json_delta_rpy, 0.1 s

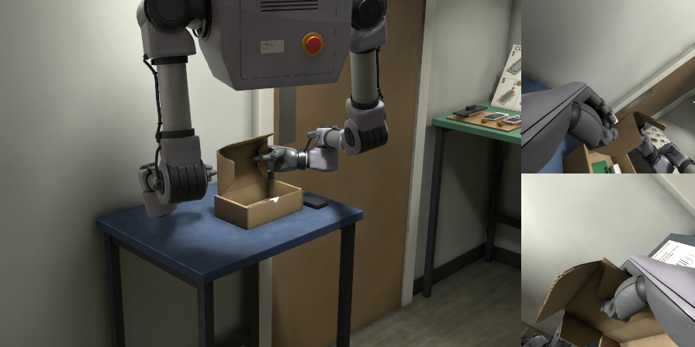R 443 -118 145, -28 96 1, 96 28 -2, 5, tips 15 36 123, 21 56 125, 5 56 124, -12 57 121, -31 61 109. L 377 32 144, 18 -98 0, -98 -18 -2, 7, tips 15 -32 124, 21 -55 125, 5 -54 125, -11 -53 121, -29 -51 109. Base. Camera -1458 590 796, 88 -34 -33, -36 -93 0

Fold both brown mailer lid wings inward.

{"right": {"position": {"x": 6.1, "y": -12.5, "z": 1.3}, "grip": 0.23, "thumb": {"thumb_x": -0.1, "thumb_y": -6.1, "thumb_z": 0.4}, "index": {"index_x": 0.6, "index_y": 7.2, "index_z": 0.0}, "middle": {"middle_x": 0.0, "middle_y": 5.3, "middle_z": 0.6}, "ring": {"ring_x": -0.6, "ring_y": 3.9, "ring_z": 0.0}, "little": {"little_x": -0.7, "little_y": 3.3, "little_z": 0.0}}, "left": {"position": {"x": -3.4, "y": 9.2, "z": -0.2}, "grip": 0.24, "thumb": {"thumb_x": 0.0, "thumb_y": 3.6, "thumb_z": 0.0}, "index": {"index_x": 0.5, "index_y": -4.7, "index_z": -0.1}, "middle": {"middle_x": 0.0, "middle_y": -5.3, "middle_z": -0.1}, "ring": {"ring_x": -0.5, "ring_y": -5.5, "ring_z": 0.0}, "little": {"little_x": -1.2, "little_y": -5.8, "little_z": 0.0}}}
